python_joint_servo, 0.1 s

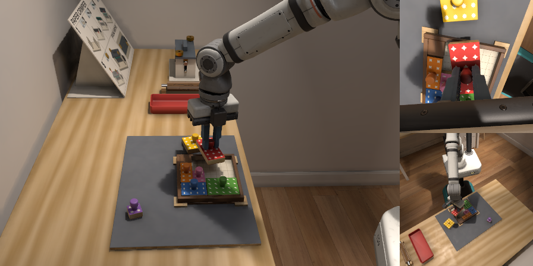R joints 14 29 99 0 51 41, 586 -132 89, 0 0 -100, -82 -57 0, 16. Torso joints 430. Camera 428 635 639, 20 -81 -55, -96 -26 4
arm.servo_j([0.246, 0.505, 1.733, -0.001, 0.899, 0.717])
arm.gripper.move(0.016)
torso.move(0.430)

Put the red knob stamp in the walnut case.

arm.servo_j([0.255, 0.464, 1.835, 0.005, 0.846, 0.865])
arm.gripper.move(0.000)
